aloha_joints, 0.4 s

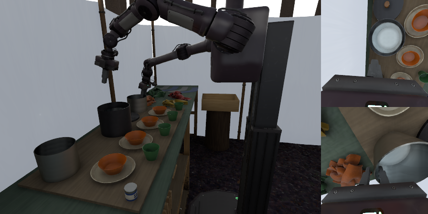R joints 79 36 -97 30 -58 2 107, 681 -466 918, 29 -10 -95, 33 94 1, 24. L joints 116 3 -126 57 -63 25 58, 685 64 1133, 31 0 -95, -95 0 -31, 0. Torso joints 811. Base. Camera 151 871 1266, 26 -92 -30, -96 -26 -4
[2.026, 0.050, -2.204, 0.999, -1.094, 0.440, 1.015, 0.00, 1.380, 0.628, -1.698, 0.530, -1.006, 0.042, 1.867, 0.22, 0.811, 0.000, 0.000, 0.000]

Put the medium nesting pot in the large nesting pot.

[2.026, 0.050, -2.204, 0.999, -1.094, 0.440, 1.015, 0.00, 1.381, 0.625, -1.698, 0.526, -1.008, 0.044, 1.866, 0.00, 0.811, 0.000, 0.000, 0.000]
